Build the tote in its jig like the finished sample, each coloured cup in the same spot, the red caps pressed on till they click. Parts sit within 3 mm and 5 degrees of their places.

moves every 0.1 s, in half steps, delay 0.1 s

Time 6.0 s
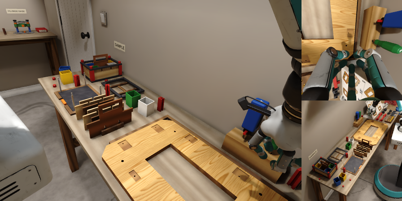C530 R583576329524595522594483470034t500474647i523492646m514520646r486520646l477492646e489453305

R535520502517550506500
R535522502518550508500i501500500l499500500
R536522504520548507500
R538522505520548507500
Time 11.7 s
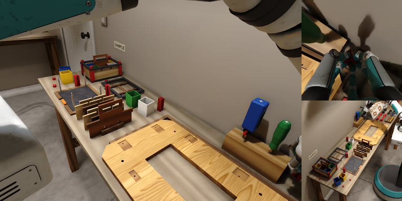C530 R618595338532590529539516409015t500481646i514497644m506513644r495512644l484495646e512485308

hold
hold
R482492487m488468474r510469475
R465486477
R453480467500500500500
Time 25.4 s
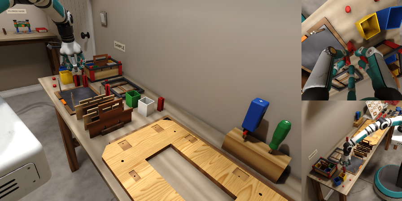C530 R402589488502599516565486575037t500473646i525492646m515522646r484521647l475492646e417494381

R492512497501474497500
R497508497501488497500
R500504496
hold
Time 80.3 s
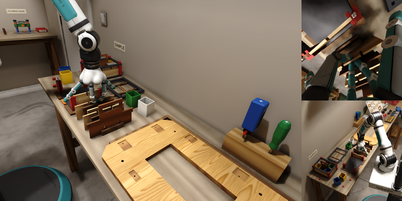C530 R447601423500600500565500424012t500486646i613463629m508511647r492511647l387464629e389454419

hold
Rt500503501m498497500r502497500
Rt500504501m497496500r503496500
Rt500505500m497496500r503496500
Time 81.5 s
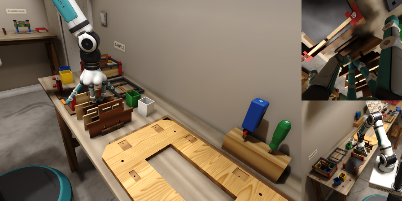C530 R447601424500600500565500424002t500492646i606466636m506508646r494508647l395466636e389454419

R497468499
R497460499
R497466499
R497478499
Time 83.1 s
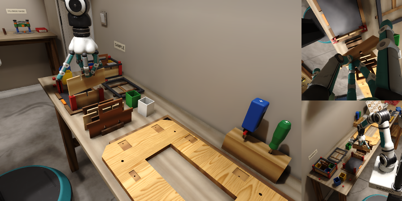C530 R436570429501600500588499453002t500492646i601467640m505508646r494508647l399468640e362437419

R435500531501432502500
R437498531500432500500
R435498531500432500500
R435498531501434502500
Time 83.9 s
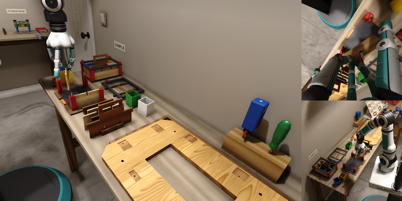C530 R409572443501600501587499549002t500492646i601467640m505508646r494508647l399468640e346431420

R473540513501472502500
R490534506501488502500
R496522501500496500500
R499510498
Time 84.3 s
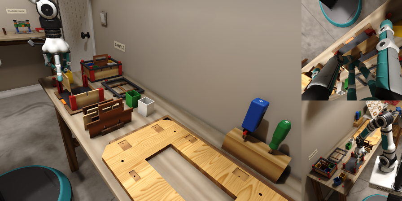C530 R404578445500600501577499564002t500492646i601467640m505508646r494508647l399468640e349433422

hold
hold
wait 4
R501498497
Rt500527478i499500501m484477479r516477478l501500501
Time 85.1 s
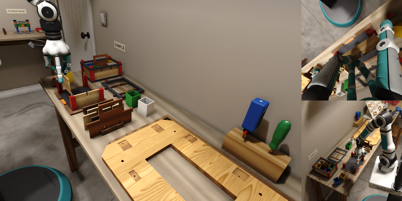C530 R404580445501600501576499565002t500492646i601467640m505508646r494508647l399468640e350433423

hold
hold
R499506498
R501510497
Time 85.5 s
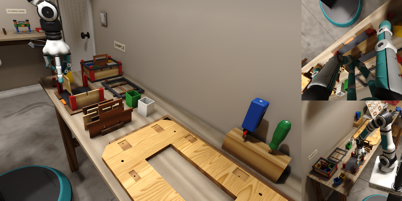C530 R404580445501600501576499565002t500492646i598468641m506507646r494507646l401468640e351433423

hold
hold
hold
R497500499
hold
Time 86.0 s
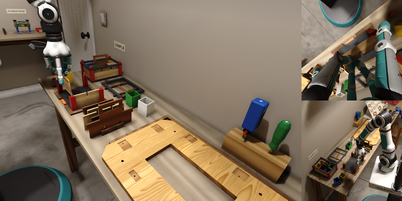C530 R404581445501600501576499565002t500492646i598468641m506507646r494507646l401468640e352433424

hold
hold
R500500500
R500506500503500501500
R500508500
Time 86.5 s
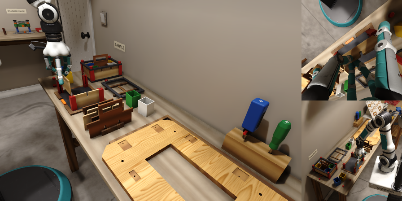C530 R404582445500600501576499565002t500492646i598468641m506507646r494507646l401468640e353434424

R499510498
R499506498
R499502498
hold
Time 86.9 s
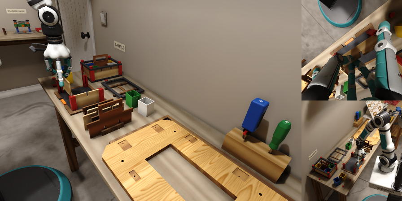C530 R404583445500600502576499565002t500492646i598468641m506507646r494507646l401468640e354434424

hold
R499522498
R499544498
R499560498498498501500
R502562499
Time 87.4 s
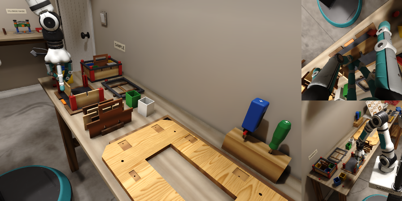C530 R404592445500600501576499565002t500492646i598468641m506507646r494507646l401468640e362438428

R500550500
R499530498
R499512498
hold
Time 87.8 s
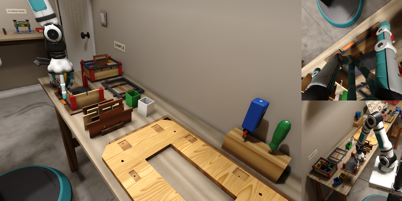C530 R404599445500600501576500565002t500492646i598468641m506507646r494507646l401468640e370442431

hold
R497500499t500521485i501500499m487482485r513482485
Rt500508496m495494496r505494496
Rt500499500i501500500m500501500r500501500
hold
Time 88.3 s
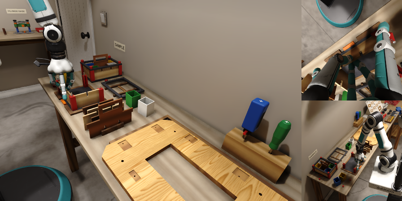C530 R404599446500600501576499565003t500491646i596469643m506508647r494508647l401468640e369442431

Rt500500499m500500499r500500499
R499500498t500500499m500500499r500500499
Rt500498499m501501499r499501499
Ri499500501
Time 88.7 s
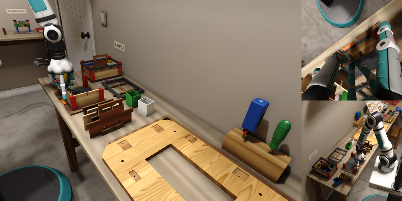C530 R404600445500600501576500565008t500489646i598468641m507510647r492510647l401468640e370442431

hold
Ri503499498m501501500r500501500l497499498
R499494498t500499501i508498494l493498495
R499478498i507498495
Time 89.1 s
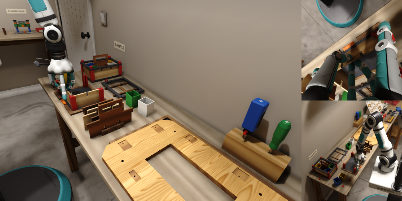C530 R404599445500600501576500565010t500487646i601467640m508511646r492511646l398467638e369442431

R502462495500504500500t500499501i510497492l495498496
R516448485500516500500l496498496
R533446474500530500500l496499496
R550462464500546500500i504499496l496499497
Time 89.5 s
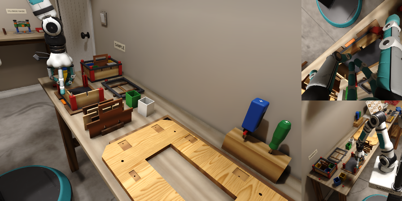C530 R408590443500600501583499556011t500486647i610464632m508511646r492511646l394465635e362437426

R560484456498556501500i503499497
R565496452498558501500i503499497
R563500452500558500500l496499497
R563500452500558500500l496499496
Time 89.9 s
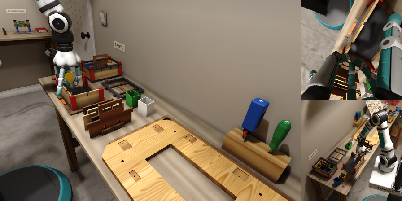C530 R421588433500600501599500517011t500486647i611464631m508511646r492511646l391465633e367439422

R561498453500558500500i503499497l496499496
R564498454497560499500l497499497
R564498454497560499500
R561500453500558500500
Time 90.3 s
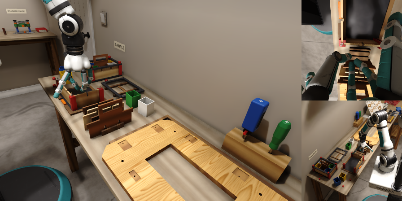C530 R435588423500600500596500473011t500486647i612464630m508511646r492511646l388464629e375443418

R561500453499558498500
R559500454499558498500
R556500457499554498500
R547504465500544500500
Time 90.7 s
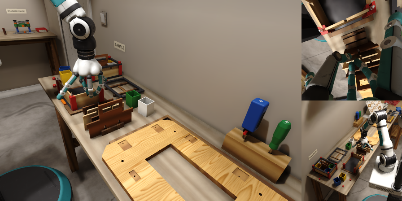C530 R448588414500600500576500435011t500486647i612464630m508511646r492511646l387464629e382448413

R533510474500532500500
R518512487499518498500
R506510493499508498500
R501504497
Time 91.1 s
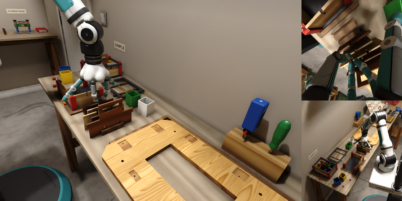C530 R453590410500600500565500424011t500486647i612464630m508511646r492511646l387464629e386451412

hold
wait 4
R496498501
hold
R496496500
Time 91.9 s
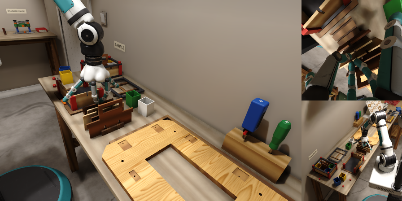C530 R453591410500600500565500424011t500486647i612464630m508511646r492511646l387464629e386452412

hold
R497498499
R498502501
R497514499
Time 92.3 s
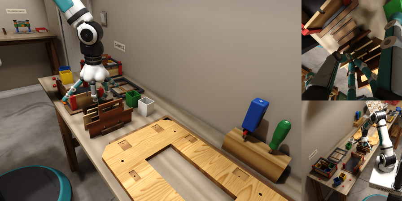C530 R453591410500600500565500424011t500486647i612464630m508511646r492511646l387464629e386451412

R497528497
R499536496
R499534498
R498526501
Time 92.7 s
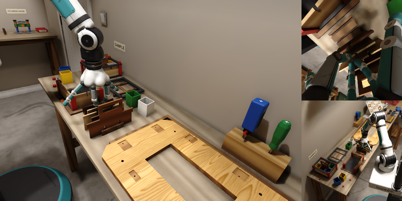C530 R453597410500600500565500424011t500486647i612464630m508511646r492511646l387464629e390455411

R498518501
R497508499
hold
hold
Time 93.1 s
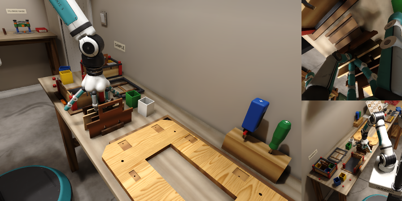C530 R453600410500600500565500424011t500486647i612464630m508511646r492511646l387464629e391457411

hold
Rt500504500i501499499m498498500r502498500
Rt500505500m497497500r503497500
Rt500505500m497497500r503496500
Rt500501500i501500499m497496500r503496500
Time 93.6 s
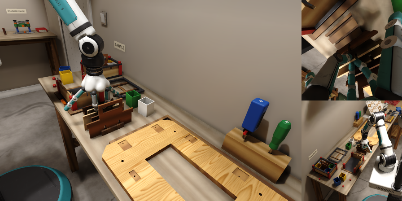C530 R453600410500600500565500424007t500489647i612463630m507510647r493509647l387464629e391457411

Rt500507496m496496497r503495497l501500501
Rt500518487i498501502m490487489r509487489l505501504
Rt500528478i495502504m485480481r515480481l506502505
Rt500529477i493502506m484479480r516479480l506502505
